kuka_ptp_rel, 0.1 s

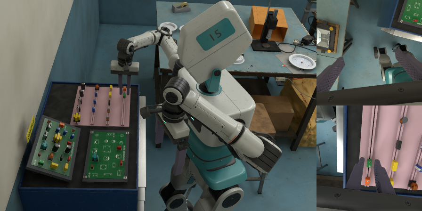R joints 100 100 -83 132 -80 103 -32, 269 -405 50, 1 1 -100, 91 -42 0, 25. L joints 151 44 -110 88 -47 115 -133, 364 258 322, 0 0 -100, 0 -100 0, 128. Torso joints 379. Base. Camera 763 949 1202, -34 -68 -65, -91 40 7

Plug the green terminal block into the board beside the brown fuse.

R: PTP_REL {A1 -0.15, A2 0.34, A3 -0.14, A4 -0.06, A5 -0.25, A6 -0.21, A7 -0.45}
L: PTP_REL {A1 0.04, A2 0.01, A3 0.01, A4 0.05, A5 0.03, A6 0.01, A7 0.04}
